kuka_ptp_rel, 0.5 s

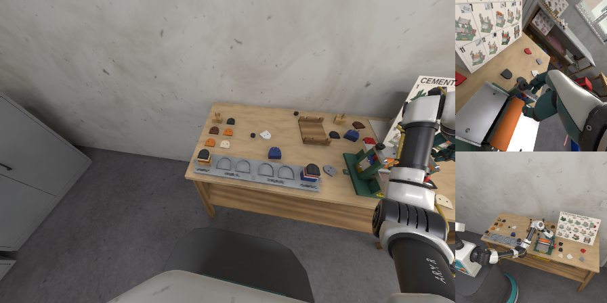R joints 50 32 72 -13 -106 62, 513 -576 160, 0 -1 -100, 3 -100 1, 39, tips 14 21 124, 24 76 126, 7 73 125, -10 40 66, -22 39 59. Torso joints 288. Base. Camera 107 9 578, 59 13 -80, 19 -98 -2

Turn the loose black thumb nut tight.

PTP_REL {A1 7.35, A2 -4.73, A3 -11.93, A4 -5.64, A5 5.54, A6 0.15}
GRIP(34.5)
SET_index({index_x 0.5, index_y 0.3, index_z 0.5})
SET_base({forward 0.0, left 0.3, turn_left 0.00})
